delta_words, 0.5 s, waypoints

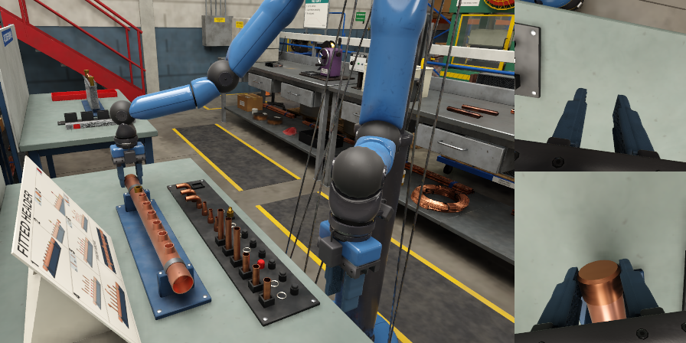R -395 496 1092, 0 100 0, 89 0 46, 44. L 151 427 497, 0 100 0, 46 0 -89, 32. Base. Camera 555, 1 38 92, 100 -2 0

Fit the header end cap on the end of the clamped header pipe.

R right 6 up 1 near 13 tipaway 0 close 10 L right 0 B500500500
